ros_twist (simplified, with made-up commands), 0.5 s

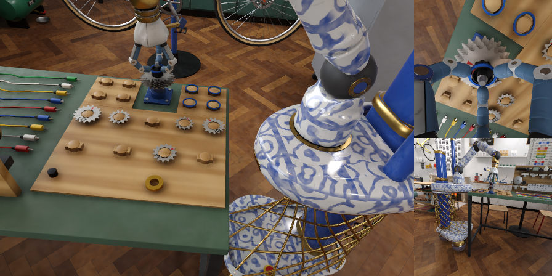R 476 -231 960, -10 -4 -99, 19 98 -6, 36, tips 0 -27 132, 22 13 132, -22 13 132. Base. Camera 460 484 1401, -15 -69 -71, -99 13 8

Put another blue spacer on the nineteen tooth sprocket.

twist: {linear: {x: 0.002, y: 0.001, z: -0.032}, angular: {x: 0.07, y: -0.17, z: 0.00}}
gripper: {position: 0.021}
thumb: {thumb_x: 0.000, thumb_y: 0.000, thumb_z: 0.000}
index: {index_x: 0.002, index_y: 0.000, index_z: 0.002}
middle: {middle_x: 0.000, middle_y: 0.000, middle_z: 0.000}
cmd_vel: {linear: {x: 0.000, y: 0.000}, angular: {z: 0.000}}
